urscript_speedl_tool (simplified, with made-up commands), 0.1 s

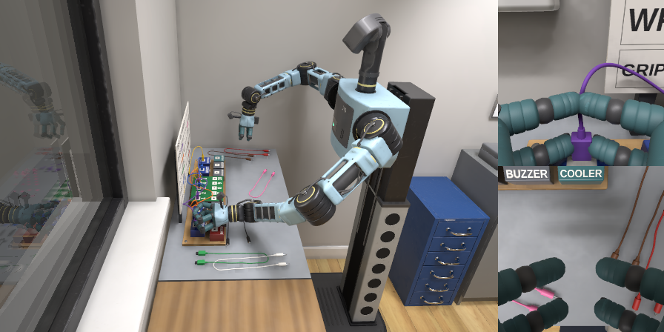R 2 718 1554, -12 99 -1, -6 0 100, 20, tips 19 -18 109, 19 18 109, -19 18 109, -19 -18 109. L -176 779 1028, -99 9 -6, -6 2 100, 0, tips 19 4 108, 19 -6 108, -19 -12 107, -19 13 106. Base. Camera 854, 2 48 88, 100 -4 0

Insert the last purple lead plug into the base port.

right: speedl(in_tool([0.004, 0.000, 0.002, 0.00, 0.00, 0.00]), a=5)
right: rq_move(209)
right: set_thumb([0.000, 0.000, 0.000])
right: set_index([0.000, 0.000, 0.000])
right: set_middle([0.000, 0.000, 0.000])
right: set_ring([0.000, 0.000, 0.000])
left: speedl(in_tool([0.018, -0.001, 0.001, 0.00, 0.00, 0.00]), a=5)
left: rq_move(255)
left: set_thumb([0.000, 0.120, 0.050])
left: set_index([0.000, -0.140, 0.080])
left: set_middle([0.000, -0.110, 0.070])
left: set_ring([0.000, 0.100, 0.060])
set_base([0.000, 0.000, 0.00])
